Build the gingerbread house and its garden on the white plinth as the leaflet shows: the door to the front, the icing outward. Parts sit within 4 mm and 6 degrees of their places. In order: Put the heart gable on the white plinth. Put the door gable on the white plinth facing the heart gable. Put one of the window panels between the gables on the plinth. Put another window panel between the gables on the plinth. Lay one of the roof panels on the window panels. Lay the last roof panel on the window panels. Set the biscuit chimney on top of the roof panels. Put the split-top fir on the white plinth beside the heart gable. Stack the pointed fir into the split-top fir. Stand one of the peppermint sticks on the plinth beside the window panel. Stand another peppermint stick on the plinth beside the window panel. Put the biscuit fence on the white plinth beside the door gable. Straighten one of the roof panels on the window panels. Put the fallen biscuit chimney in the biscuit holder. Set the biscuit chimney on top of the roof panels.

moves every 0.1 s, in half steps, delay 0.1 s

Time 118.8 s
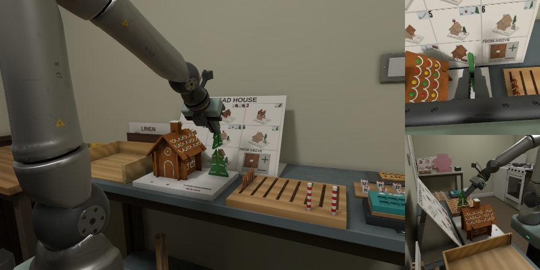C510 R508530451534567566589500455006e440452346

R502512501
R499518502
R498524499
R500530500
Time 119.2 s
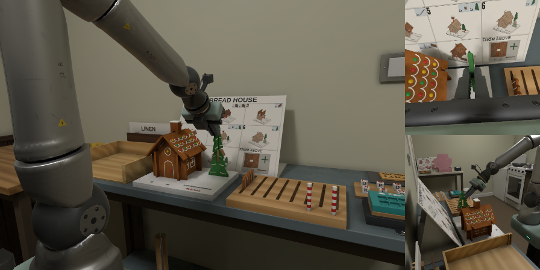C510 R508534451534567566589500455006e442452347

R500534500
R500532500
R500526500
R500522500
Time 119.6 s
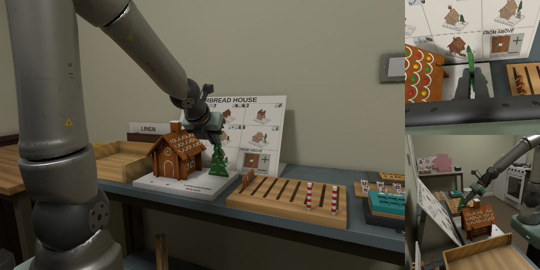C510 R508540451534567566589500455006e446452349

R500518500
R500514500e520502498
R501512498e521502495
R500508500e513500498
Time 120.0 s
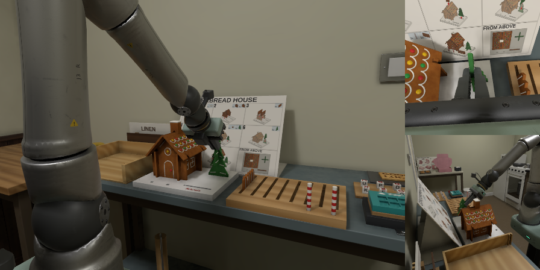C510 R509544451534567566589500455006e450452349

hold
hold
hold
R498508499499500502500
